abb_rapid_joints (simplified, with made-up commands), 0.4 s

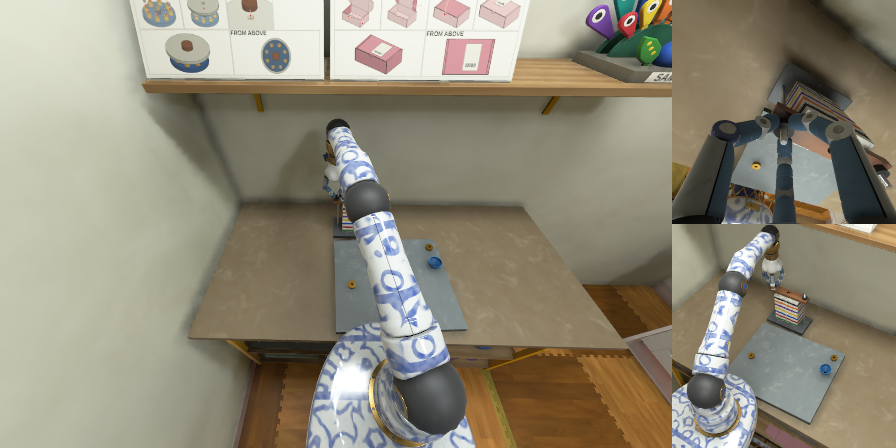R joints -20 60 -16 39 14 83 100, 674 154 200, 0 0 -100, -1 -100 0, 17, tips 0 -14 146, 12 7 146, -18 11 146. Torso joints 575. Base. Camera 18 152 776, 66 1 -75, 1 -100 0
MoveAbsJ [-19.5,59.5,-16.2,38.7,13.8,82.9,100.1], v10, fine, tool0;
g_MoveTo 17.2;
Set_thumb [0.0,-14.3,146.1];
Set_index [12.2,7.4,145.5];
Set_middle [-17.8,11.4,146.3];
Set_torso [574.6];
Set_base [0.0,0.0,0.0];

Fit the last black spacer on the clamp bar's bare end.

MoveAbsJ [-19.5,59.6,-16.1,38.7,13.8,82.7,100.1], v10, fine, tool0;
g_MoveTo 16.2;
Set_thumb [0.0,-15.4,146.1];
Set_index [12.4,7.5,144.7];
Set_middle [-18.8,11.3,146.3];
Set_base [0.0,-0.1,0.0];
